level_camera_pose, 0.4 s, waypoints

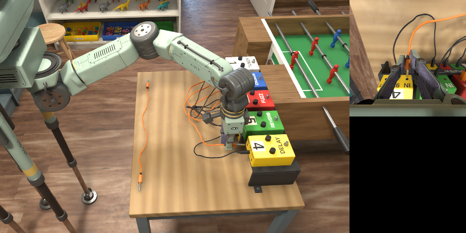R 167 725 561, 5 100 0, -5 0 100, 12. Base. Camera 843, 0 73 68, 100 0 0
R542681390505600500495500600012 B500500500

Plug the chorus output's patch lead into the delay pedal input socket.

R543682391505600500495500600000
